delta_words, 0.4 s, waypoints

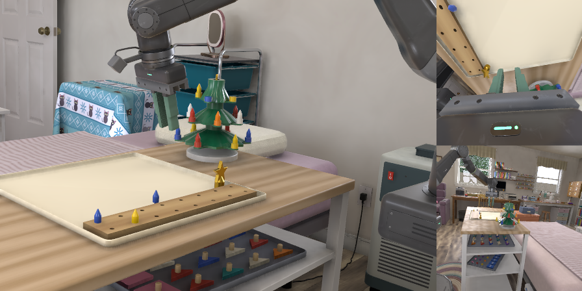R -86 226 1175, 18 97 17, -66 -1 75, 22. Base. Camera 1158, 1 22 97, 100 -6 0

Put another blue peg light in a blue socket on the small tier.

R left 6 down 64 near 149 ccw 25 B500500500
